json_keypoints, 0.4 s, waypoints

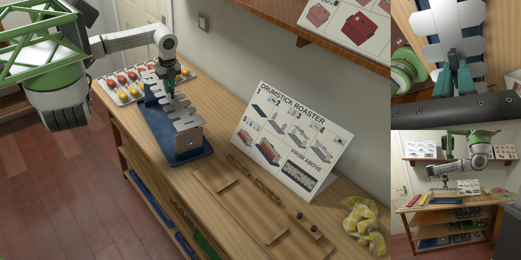R 794 211 1123, 1 0 -100, 97 -23 0, 14. Base. Camera 191 -699 1905, 46 56 -68, 77 -63 0
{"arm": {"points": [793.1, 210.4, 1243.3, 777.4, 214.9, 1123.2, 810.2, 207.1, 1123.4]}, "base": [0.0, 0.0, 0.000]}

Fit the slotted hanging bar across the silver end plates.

{"arm": {"points": [792.9, 210.3, 1238.5, 780.2, 214.0, 1118.4, 807.2, 207.6, 1118.6]}}
